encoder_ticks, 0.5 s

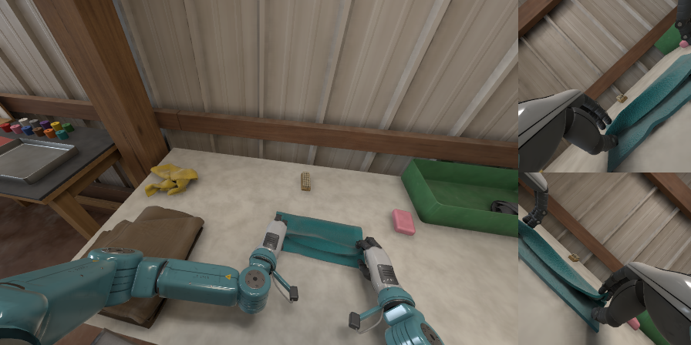R joints 0 29 -31 113 -37 -30 61, 481 -165 31, 61 11 -79, 78 14 62, 26, tips 15 28 125, 21 70 126, 5 67 125. L joints 36 26 -81 105 -43 -77 92, 482 68 30, 61 0 -79, -79 -1 -61, 22, tips 15 -28 124, 21 -65 126, 4 -65 125. Torso joints 317. Base. Head 18 42. Camera 144 26 579, 71 23 -67, 31 -95 0
2047,2377,1701,3328,1626,1702,2742,26,15,28,125,21,70,126,5,67,125,2458,2344,1121,3242,1563,1175,3096,22,15,-28,124,21,-65,126,4,-65,125,317,0,0,2048,2253,2526

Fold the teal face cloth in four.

1973,2390,1727,3384,1595,1707,2752,0,16,46,119,20,58,123,4,62,124,2425,2360,1105,3298,1530,1134,3086,23,15,-27,125,21,-66,126,4,-66,125,317,0,0,2048,2252,2527
